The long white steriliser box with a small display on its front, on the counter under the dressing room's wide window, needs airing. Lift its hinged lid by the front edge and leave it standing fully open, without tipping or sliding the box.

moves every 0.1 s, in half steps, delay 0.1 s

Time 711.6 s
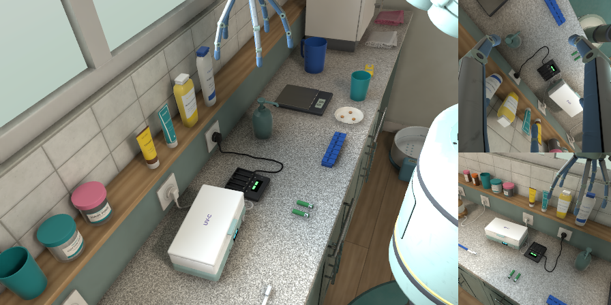C542 R501611474500600500454500411182t500400692i595469692m559581692r441581692l405469692e533527434

hold
Rt500511505i495502503m497495503r503495503l505502503
Rt500553514i474508510m484478510r516478510l526508510
Rt500598509i444518514m465452514r535452514l556518514
Rt500627484i429523509m458443510r542443510l571523509
Rt500613459i439520502m463449503r537449503l561520502
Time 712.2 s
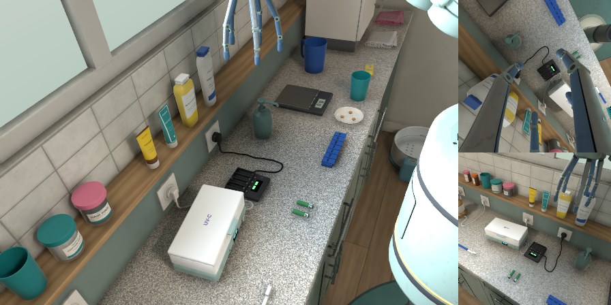C542 R501611474500600500454500411051t500500702i544486706m528538706r472538706l456486706e533527434

Rt500566465i466511499m479471499r521471499l534511499
Rt500518488i494502500m494492499r506492499l506502500
Ri501500499m500500498r500500498l499500499
Rt500482512i491503487m497497488r503497488l509503487
Rt500460520i494502462m497496462r503496462l506502462
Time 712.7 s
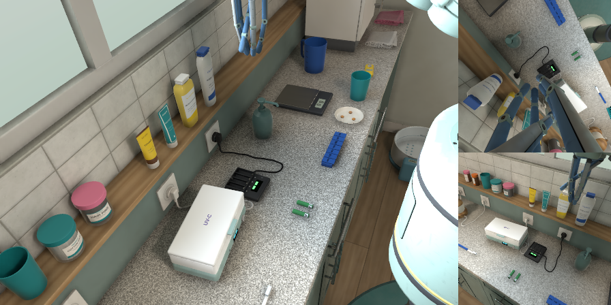C542 R501611474500600500454500411041t500556675i510497702m507510702r493510702l490497702e533527434

Rt500448519i503499438m498498439r502498439l497499438
Rt500455512i508497447m504505444r496505444l492497447
Rt500468508
Rt500468514i503499487m500499481r500499481l497499487
Rt500492501i502499494m501501494r499501494l498499494
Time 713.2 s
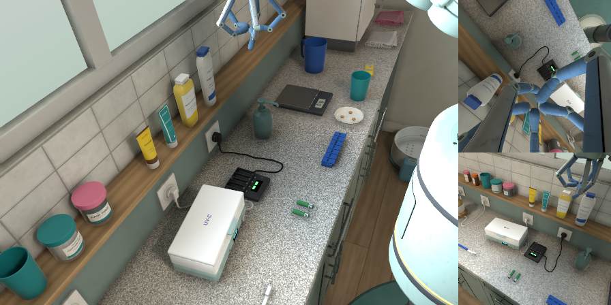C542 R501611474500600500454500411011t500505691i513496637m509512636r491512636l487496637e533527434

Rt500499498
R500506488499506502500t500494502
R501514468498514508500
R502520450497522510500
R505524435495524511500
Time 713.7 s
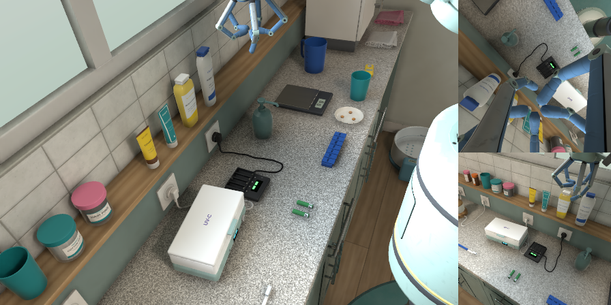C542 R501615466495600498445496417009t500500691i515495633m509513633r491513633l485495633e536522430

R503530427495524511500
R503538418495526511500
R502544412494528513500
R501552407493530515500
R503560403493532515500
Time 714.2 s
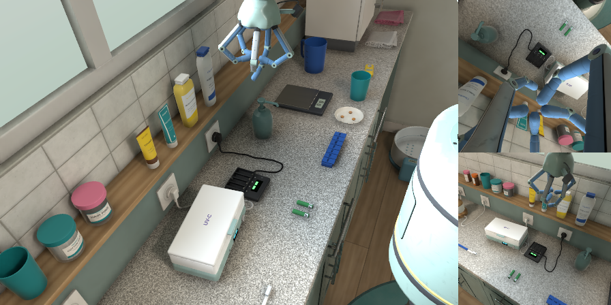C542 R500626444482598497427485434009t500500692i515495633m509513633r491513633l485495633e542515419

R501562402493534515500
R499568406493534515500
R500570408493534515500
R500574411493532515500
R499578413493532515500
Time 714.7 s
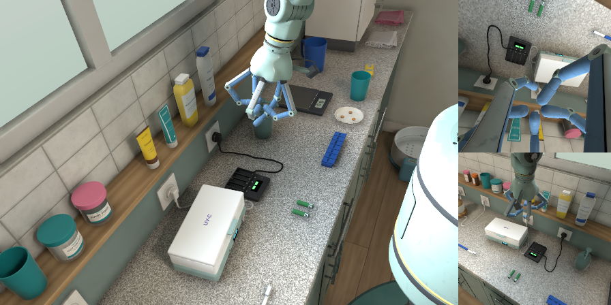C542 R500643422470595499414472457009t500500692i515495633m509513633r491513633l485495633e545521412

R497582416493534515500
R495584420493534515500
R494586421494532517500
R493592423494532517500
R489594430493534515500
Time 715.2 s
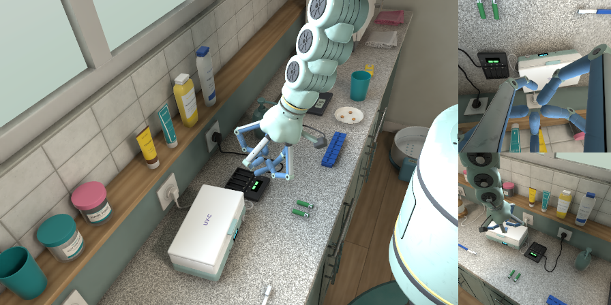C542 R498665401458591504410459486009t500500692i515495633m509513633r491513633l485495633e548547416

R486598438495534516500
R482602445495534516500e506656478
R482598456495534516500e484634457
R480590467495534516500e469604446
R482574480495530516500e463576445
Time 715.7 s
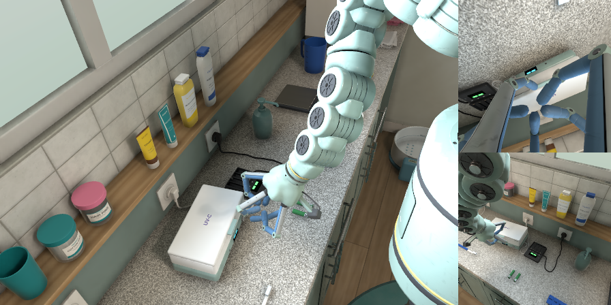C542 R493690388449585514416448516009t500500692i515495633m509513633r491513633l485495633e546583409

R485556491497522512500e457546451
R488538497499512506500e462524463
Re479508480
R500504504500502500500
hold
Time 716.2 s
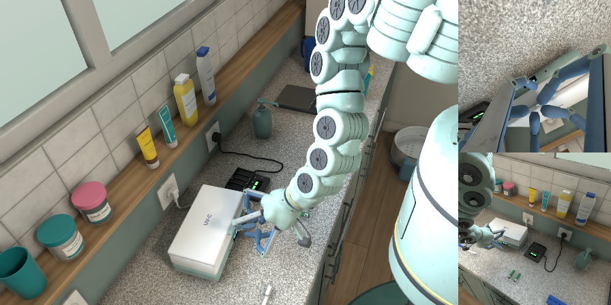C542 R490698387446582518422443526009t500500692i515495633m509513633r491513633l485495633e540589401

hold
R486502503e476492490
R473502509500502500500e453484481
R464500509e447480475
R468498511e454480479
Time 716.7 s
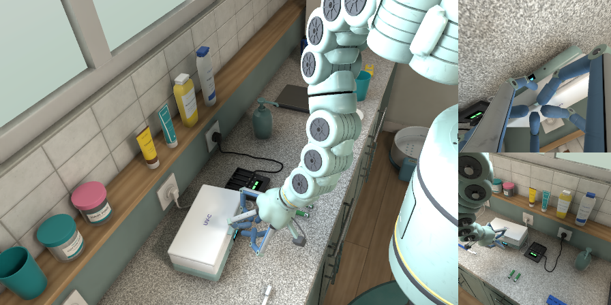C542 R486698388446582518422443527009t500500692i515495633m509513633r491513633l485495633e533587398

R476492509e466482486
R484488507e477482495
R492482502e492484502
R497476501502500501500
R497470501502500504500
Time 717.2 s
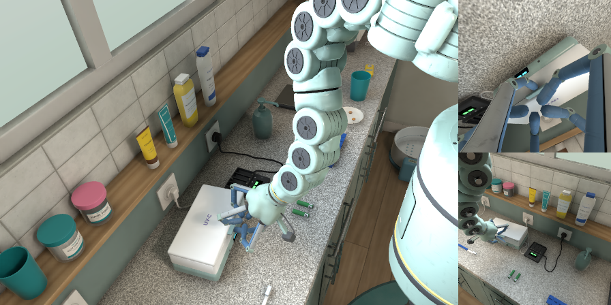C542 R482694390446582518422443527010t500499692i515495633m509513633r491513633l485495633e528582397

R496462502503500507500t500502499
R493454503504500509500
R488446504503500511500t500503499
R480440506503500514500
R473438509505498515500t500503499e504464509
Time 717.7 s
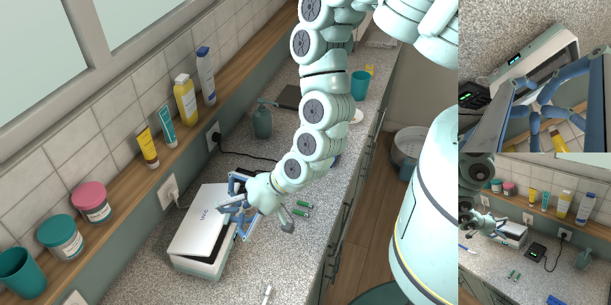C542 R478680391439576521428435525009t500499692i515495633m509513633r491513633l485495633e531576401

R467440512505498515500t500503498
R457444516505500515500t500503498
R449448518505500515500t500503498
R444454520505500515500t500503499
R442466519505500515500
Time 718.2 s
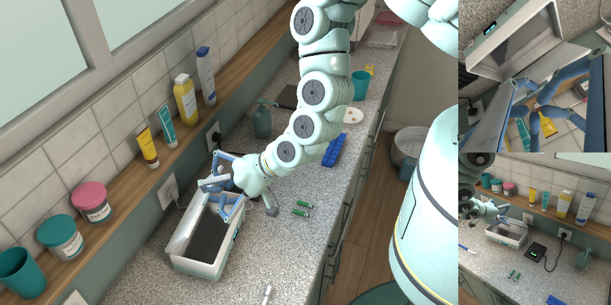C542 R467667395430568524436426522009t500500691i515495633m509513633r491513633l485495633e530568401

R441474520503500514500t500503499
R441482520504500512500
R444488520504500512500
R454496514504500509500
R461500514504500509500t500501500
